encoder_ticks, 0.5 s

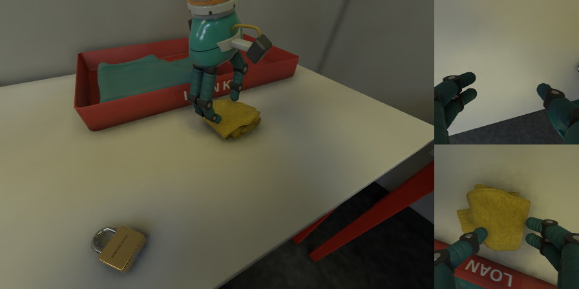R joints 104 62 -118 118 84 -61 -23, 386 -250 863, 3 -17 -98, -14 97 -18, 49, tips 0 -34 146, 12 32 147, -12 33 147. L joints 60 64 -38 118 82 -97 120, 424 219 986, 14 -10 -98, -52 -85 1, 78, tips 0 48 146, 12 -47 147, -12 -47 147. Torso joints 486. Base. Head -40 45. Camera 170 -52 1045, 54 -46 -71, -64 -77 0
3236,2756,710,3389,3009,1358,1782,49,0,-34,146,12,32,147,-12,33,147,2732,2778,1619,3391,2979,943,3408,78,0,48,146,12,-47,147,-12,-47,147,486,0,0,2048,1592,2560

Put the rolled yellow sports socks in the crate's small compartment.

3218,2676,705,3367,2979,1323,1878,50,0,-34,146,12,33,147,-12,33,147,2732,2778,1620,3391,2979,943,3408,78,0,48,146,12,-47,147,-12,-47,147,486,0,0,2048,1592,2560
